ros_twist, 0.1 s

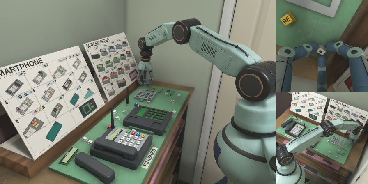R 509 -432 28, 0 0 -100, 98 -21 0, 23, tips 0 -20 147, 17 10 147, -17 10 146. Base. Camera 159 755 526, 29 -86 -41, -95 -32 2

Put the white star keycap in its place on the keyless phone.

twist: {linear: {x: 0.000, y: 0.000, z: 0.000}, angular: {x: 0.00, y: 0.00, z: 0.00}}
gripper: {position: 0.025}
thumb: {thumb_x: 0.000, thumb_y: 0.000, thumb_z: 0.000}
index: {index_x: 0.000, index_y: 0.000, index_z: 0.000}
middle: {middle_x: 0.000, middle_y: 0.000, middle_z: 0.000}
cmd_vel: {linear: {x: 0.000, y: 0.000}, angular: {z: 0.00}}
